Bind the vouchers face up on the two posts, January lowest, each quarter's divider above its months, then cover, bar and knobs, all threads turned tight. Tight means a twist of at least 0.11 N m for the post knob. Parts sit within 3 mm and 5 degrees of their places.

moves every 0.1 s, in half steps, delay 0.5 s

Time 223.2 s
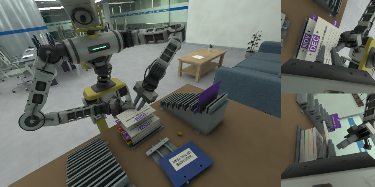C533 R480611383599500486500400500004e371586350 L482603374448585500438462569021e544530432

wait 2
R510500490 L513494497499500498500
R518502478 L528484493499502496500
R518506478501498502500 L548474489498502491500
R511510486503498503500 L565464485500504487500
R505510493505500503500 L581456483500506484500
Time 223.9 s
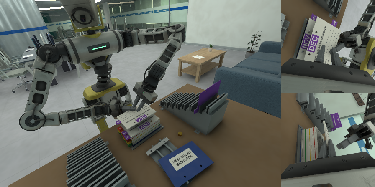C533 R480612383599500486500400500004e371586350 L482603374448585500438462569021e544530432

R502512499505500503500 L592450480499506483500
R500514500505500503500 L597448480499504483500
R500512500505500503500 L597448480499504483500
L597450480499506483500
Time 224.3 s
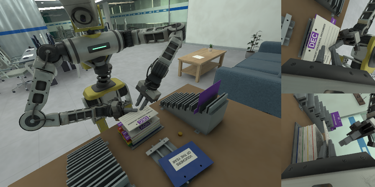C533 R484613379599501487501400499004e373586349 L490599372452588499437466570021e545526434

L597450483498506481500
R500500500 L601456491498506481500
L605462500498506481500e496476501
L608470510499506480500
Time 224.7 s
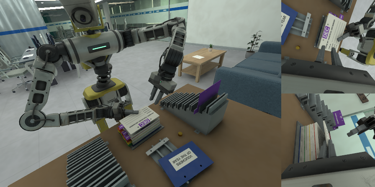C533 R484615378599504487504400495004e373586349 L510587368463593500436474572021e545521436

L609476517499506480500
L608486525499506483500
L605494534499506483503
L593498535499504483500
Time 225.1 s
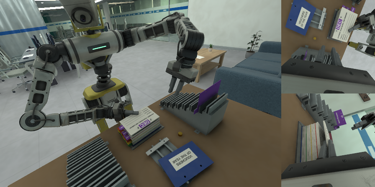C533 R484616378599505487504400494004e373586349 L532577365476597500436484576021e544516437

L579500534499504486500
L557502526500504490500
L537502517499502493500
L518502506
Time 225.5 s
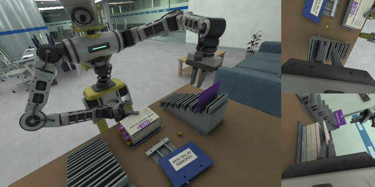C533 R484616378599505487504400494004e373586349 L556573369490599500439493579021e545515440

L504500502
hold
hold
hold
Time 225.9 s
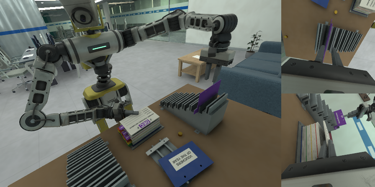C533 R484616378599505487504400494004e373586349 L571573376499600500441500581024e547515444

hold
R500498500500502500510 L500514500
R500496500498502501509 L500532500503500500500
L500554500
R500498500 L500566497e502522493
R497498505 L500558500e502518499
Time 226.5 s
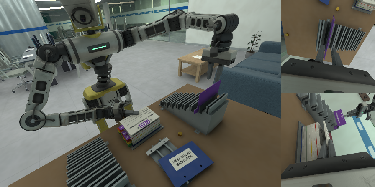C533 R484616378599505487504400494004e373586349 L573573376500600499441500580024e547515444

R493498511 L500538500500500500476e502516499
R487498519 L501518502e500506503
R482498525 L500502500
R477496532499498498500
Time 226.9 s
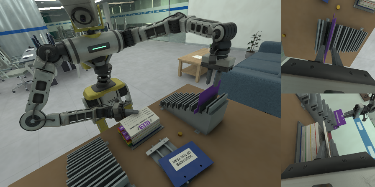C533 R484615378599506486505400495013e373586349 L573583376500600501441499580024e547520443

R478488533496498495504 L500500500
R489478524491496492500 L500498500
R502470512486496489503 L500494500
R508466504485494484500 L500482500
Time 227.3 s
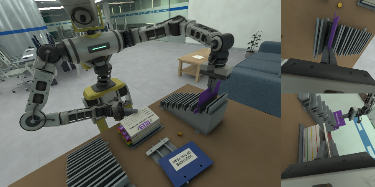C533 R481615382599505486505400495013e372587350 L573588376500600501441499580001e548521442

R508466504485494484503 L500470500
R507466505483494485500e513492487 L500452500
R508466504483494485503 L499434498
R508466504483494485500 L491416495501500502500
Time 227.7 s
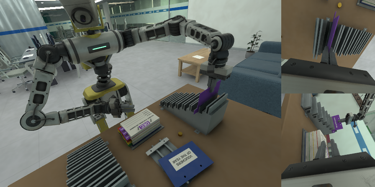C533 R479610387599499488499400501021e370587352 L573588376500600501441499580001e547521442

R507466505483494485503 L478410492504500505500
R507466505483492485500 L453420484509498508500
R508466504483492485504 L429438476513494513500
R508468504485494484500 L410456475517494517500
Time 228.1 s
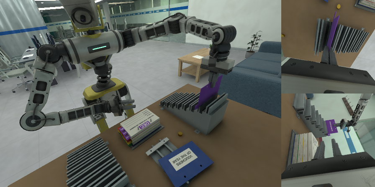C533 R481603388599486494487402513027e373586349 L573577376500600501440499580001e547517443

R507468505485494484503 L402468481519494520500
R507466505483494485500 L397480491523492522500
R507466505483494485503 L395488498525490524500e479496465
R507466505483494485500 L394496503525490524500e484500474
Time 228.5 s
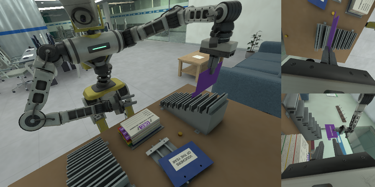C533 R482595389597475502475406525034e375584347 L563560373494600506439491579001e543510437

R507468505483494485500 L395502508525490524500e491508479
R507468505484494487500 L398506511525492524500e493514482
R508466501486494486496 L401508511523492525500e495514484
R513462497487496487500 L401508511523490525500
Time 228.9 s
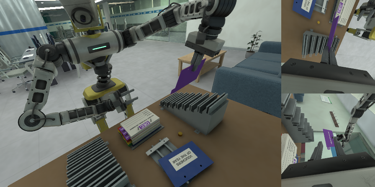C533 R484588390593465510463414535040e378582345 L540555370477595522438468572001e538509428

R518460490490496490492 L404508511523490525500
R518466488493498495500 L416512514519494520500
R517476486497500497496 L433520516514496514500
R512482490 L454520517506496508500
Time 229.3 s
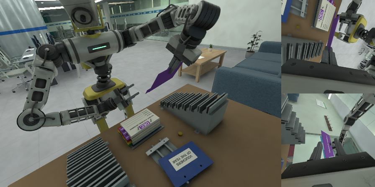C533 R485581391588457519453423543036e381580342 L518556372459583536441445560001e536511424

R509488492e509490492 L474518513503498503500
L489510506
hold
L500500500
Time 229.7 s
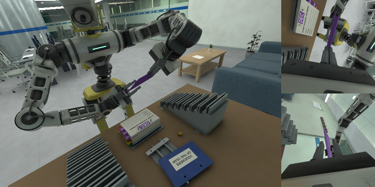C533 R489573388585453523448428546024e384577339 L499559375445570545448429547001e536515422

R501500502500500500476
hold
hold
hold
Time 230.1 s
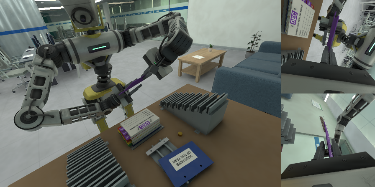C533 R490572387585453523448428546024e385575338 L496562377444569546448428546001e537516423

L500500500500500500529
hold
hold
hold
R496506501501500502500
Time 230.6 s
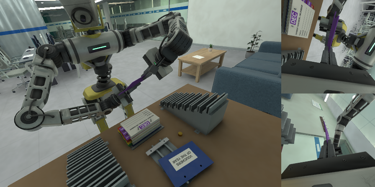C533 R490572388585453523448428546001e385576338 L496562377444569546448428546001e537516423

R489514506504500505500
R482528512508504507500
R474544516513506513500
R473552511519508518500 L497506500497500500500
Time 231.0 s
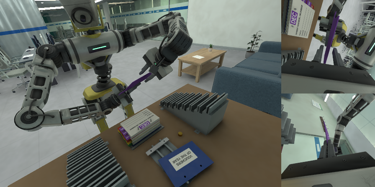C533 R490572388585453523448428546001e385576338 L496562377444569546448428546030e537516423

R478552502524510520500 L494518499493498498500
R485550494525510521500 L490536498487496497497
R488548489526510523500 L483554495482496497500
R490548488526510523500e480508514 L477570493475496497500e515516519
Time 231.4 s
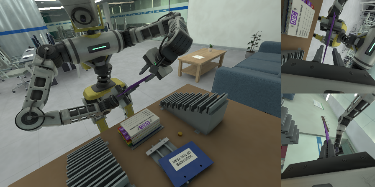C533 R487578390589457518454422543001e381579341 L496562377444569546448428546030e537516423

R490548488526510523500e483508511 L471584493469494497500e518518522
R490548488526510523500e482508512 L470592491468492495495
R488550489526510523500e483508514 L470592491467492494500
R491552486523510522500 L472586491468494495500
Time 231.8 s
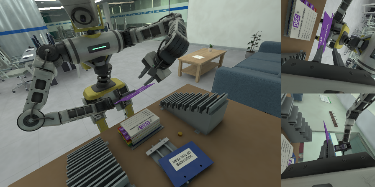C533 R483589389595470504470409530001e375583346 L493569377444574538446433551027e539518425

R495554484521510519500 L475574492472494497500
R500548484516506513500 L481556492479494496500
R504536486509504508500 L486538496485496497500
R505524491 L493524498492498499497
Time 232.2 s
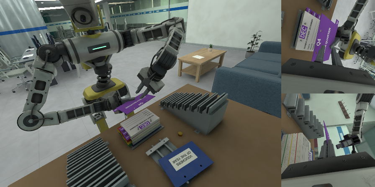C533 R480600386599488492489401512001e371585349 L487589375446582517441449563022e543523430

L497510500
hold
hold
R500500500
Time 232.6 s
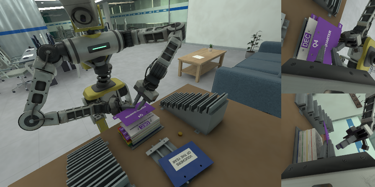C533 R480610383599500486500400500001e370587351 L482602373448585501438461568022e544528432

L500500500
hold
hold
R507502489
R515504480
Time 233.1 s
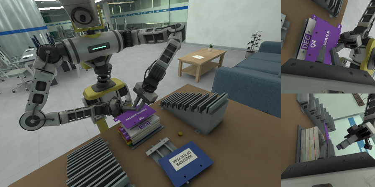C533 R481612383599500486500400500001e371587351 L482603373447585500438462568019e544529432

R516506479501500502500
R515506483503500503500
R510506490504500502500
R503506497505500503500
R500506500505500503500
R499504498505500503500
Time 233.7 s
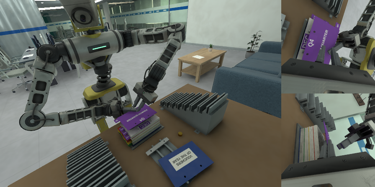C533 R483612380599500486500400500001e372586350 L482603373448585500438462568019e544529432

R500506500505500503500
R500506500505500503500
R500504500504500505500
R500504500503500503500
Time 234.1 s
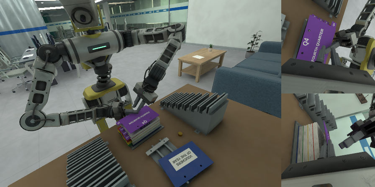C533 R484614378599503486503400497001e373586350 L482603373447585500438462568019e544529432

hold
R500502500501500502500
hold
hold
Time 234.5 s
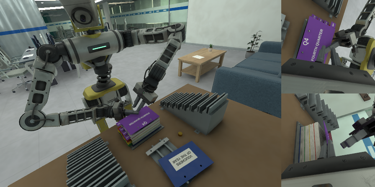C533 R484615378599506486505400493001e373586349 L482603373447585500438462568019e544529432

R500498500499500498510 L510498500494498499500
R500496500500500497509 L520496499490496500500
R500498500 L532496502484492503500
R500498503 L545494502478488502500
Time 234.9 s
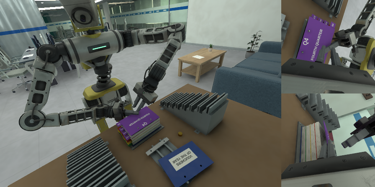C533 R484615378599508487507401492001e373586349 L482603373447585500438462568019e544529432

R492498512 L558490502473486501500
R482498525 L564488502470484501500
R469494541503498503500e485502507 L567488503468484502500
R461490547507496505500e480498504 L568486501467484504500
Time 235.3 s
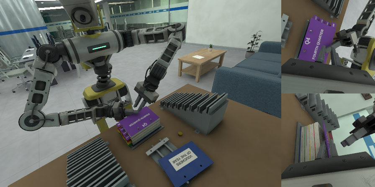C533 R484615378599507487506401492010e372586349 L485602373447585494436465569019e547529437

R470484524516494510500e477482488 L569486503467484504500
R486476499525488515504 L569486503468484502500
R493474485529486517500 L568488501468484502500
R495480481529486517500 L570486500467482504503
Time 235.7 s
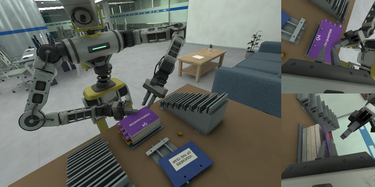C533 R481614382599507487506401491010e370586350 L498600374448580470429479567019e551531455

R497486477529484517500 L571486502467482501500
R500492474531484519505 L571486502466484496500
R503498472531486519500e507440461 L567488497468484492500
R503504469531488519503e514440463 L565492494470484488507
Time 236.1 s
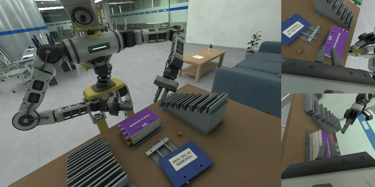C533 R476610386598518495516404478014e366580345 L513597374452569446421493561019e552536473

R503506469529488520500 L555496489474486480500
R506504472529490523503 L547502485477486475507
R505502475529492526500 L532504479483488470500
R506500479527494527500 L521508475489490468508
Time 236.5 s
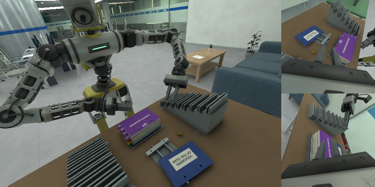C533 R475607381594531512533415459019e365567337 L528594375461552424414508551022e549541485

R506500482524498527500 L510510474494492467500
R506500485521500529500 L503514475498494466507
R505498491520502530500 L499512473499494464500e519448444
R507496492518504532500 L499514473502494465507e515454439
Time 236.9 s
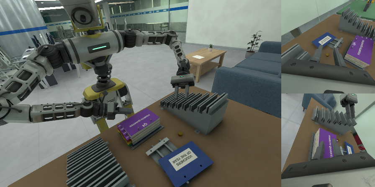C533 R476608374587541528549433445025e370554330 L540594372477542412412530537036e548545487

R506496498515506534500 L498520476504492463500e511466437
R508496501513506536500 L498516476504492463507e506482441
R508496504511508535500 L498516476504494463500e502498449
R507494505509508536500 L497514474502494465508e499514452
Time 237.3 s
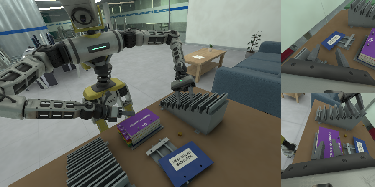C533 R478608371576553538562456435025e381538325 L542596366493541409422554531051e551538478

R504492505509508534500 L496512473502494465500e497522456
R504492505509508534497e563440536 L495514475504494466507e496524457
R507494505509508534500e553458534 L495512475501494466500
R505494506509510534500e546468532 L497512474502494465508
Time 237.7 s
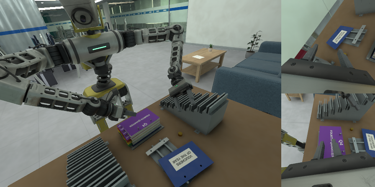C533 R479607370563566541567481429025e398520327 L541599360509543410438573529065e552534465

R505492506509510536500e542474530 L497514471502494465500
R504492505509510536500e541482528 L497516471502494465514
R504492505509510534500e536488525 L506528467502494470500
R502492506510508528500 L517542461500496482506
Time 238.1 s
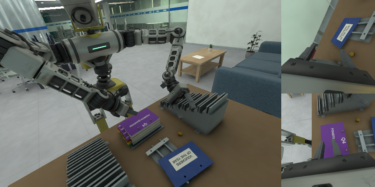C533 R480606371546577543565504424022e413506334 L541602355525540412458586528080e551539455

R502494506508506522500 L518542465501498492500
R503496503504504515500 L514532476500500497500
R503498503502502509500 L508518488
hold
